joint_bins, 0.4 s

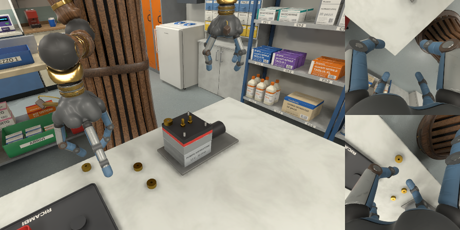R joints -97 20 91 100 -20 -99 -112, 518 -59 80, 0 0 -100, -40 92 0, 36, tips 0 -27 179, 145 0 159, 1 28 179, -146 0 157. L joints -42 -55 52 137 40 -95 123, 258 461 199, 0 0 -100, 40 -92 0, 126, tips 0 73 179, 73 0 179, 0 -73 179, -73 0 178. Torso joints 600. Camera 1040 97 472, -84 15 -52, 21 98 -5

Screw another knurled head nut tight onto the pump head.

124 119 139 125 137 133 122 47 128 128 128 128 128 128 128 128 128 128 128 128 128 128 128 128 128 128 128 164 128 128 128 128 128 128 128 128 128 128 128 128 128
